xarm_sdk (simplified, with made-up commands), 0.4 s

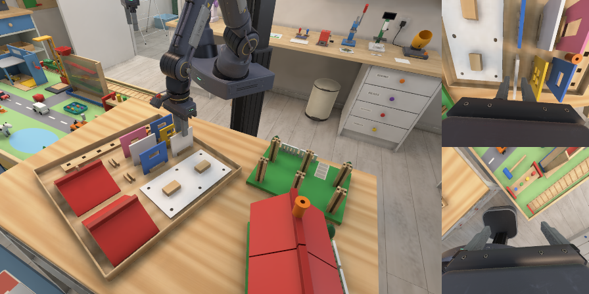R 374 -243 1049, 0 0 -100, 0 -100 0, 110. L 399 388 861, 0 0 -100, 31 -95 0, 24. Base. Camera 620 1011 1345, -40 -65 -65, -87 49 4
right.set_servo_cartesian([373.8, -242.8, 1049.3, -180.0, 0.1, 0.0])
right.set_gripper_position(850)
left.set_servo_cartesian([399.4, 387.8, 861.1, -179.8, 0.1, 18.1])
left.set_gripper_position(188)
base.move(0.0, 0.0, 0.0)

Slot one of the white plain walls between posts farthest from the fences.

right.set_servo_cartesian([373.5, -242.8, 1049.4, -179.9, 0.1, 0.0])
left.set_servo_cartesian([398.9, 386.8, 842.5, -179.9, -0.1, 18.5])
base.move(-0.2, 0.1, 0.0)
